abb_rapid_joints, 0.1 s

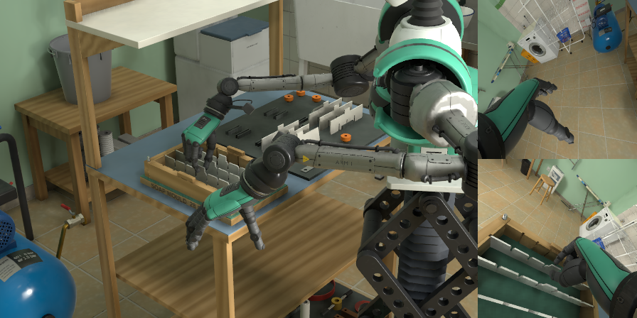R joints 38 31 -38 77 67 -60 -39, 554 -144 886, 4 4 -100, 56 83 5, 5, tips 15 32 125, 15 61 126, 7 44 74, -10 40 66, -21 39 59. L joints 88 119 -90 129 82 -50 13, 336 449 1069, 0 0 -100, -100 0 0, 96, tips 15 12 123, 21 -106 124, 4 -106 125, -13 -107 122, -28 -104 102. Torso joints 353. Base. Camera 46 1548 1833, 21 -86 -47, -98 -22 -3
T_ROB_R: MoveAbsJ [37.8,31.2,-37.6,77.3,66.9,-59.6,-38.6], vmax, fine, tool0;
T_ROB_R: g_MoveTo 5.4;
T_ROB_R: Set_thumb [14.9,32.2,124.7];
T_ROB_R: Set_index [15.5,61.4,125.7];
T_ROB_R: Set_middle [6.7,43.9,73.6];
T_ROB_R: Set_ring [-9.9,40.2,65.8];
T_ROB_R: Set_little [-21.4,39.1,59.2];
T_ROB_L: MoveAbsJ [88.1,119.2,-89.7,128.9,81.9,-50.0,12.8], vmax, fine, tool0;
T_ROB_L: g_MoveTo 96.0;
T_ROB_L: Set_thumb [15.1,12.0,123.1];
T_ROB_L: Set_index [21.1,-105.7,124.2];
T_ROB_L: Set_middle [4.0,-106.2,125.3];
T_ROB_L: Set_ring [-12.5,-106.9,121.5];
T_ROB_L: Set_little [-28.1,-104.4,102.2];
Set_torso [352.7];
Set_base [0.0,0.0,0.0];

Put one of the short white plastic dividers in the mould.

T_ROB_R: MoveAbsJ [37.9,32.9,-36.9,80.8,66.4,-61.1,-35.3], vmax, fine, tool0;
T_ROB_R: Set_index [15.1,60.8,125.7];
T_ROB_R: Set_middle [6.7,44.0,73.8];
T_ROB_R: Set_ring [-10.0,40.2,65.8];
T_ROB_R: Set_little [-21.2,39.1,59.3];
T_ROB_L: MoveAbsJ [88.2,119.2,-89.7,128.9,81.9,-50.0,12.8], vmax, fine, tool0;
